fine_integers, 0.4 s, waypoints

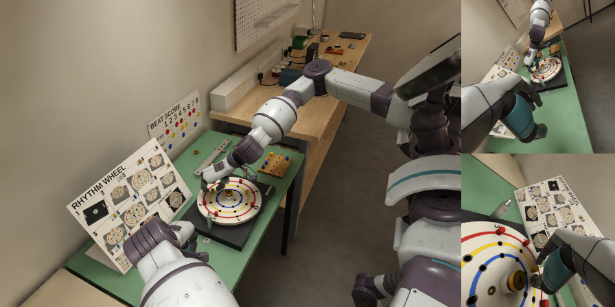R 755 -5 81, 30 -19 -93, 75 66 10, 14, tips 21 33 152, 23 81 155, 9 54 86. L 598 388 215, 1 0 -100, -42 91 0, 42, tips 22 -27 153, 34 -89 154, 9 -89 154. Base. Camera 246 748 923, 39 -70 -60, -89 -46 -4
75466,-467,8091,11656,25250,-752,1386,2100,3333,15244,2303,8083,15467,903,5436,8590,59752,38758,21483,-6646,30573,-13,4226,2160,-2659,15282,3356,-8913,15425,853,-8938,15423,0,0,0

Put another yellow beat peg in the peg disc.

75464,-468,8617,11655,25249,-748,1447,2182,3272,15349,2334,8074,15515,903,5239,9062,59754,38756,21482,-6645,30573,-12,4226,2170,-2650,15284,3352,-8908,15427,851,-8997,15435,2,-12,-2
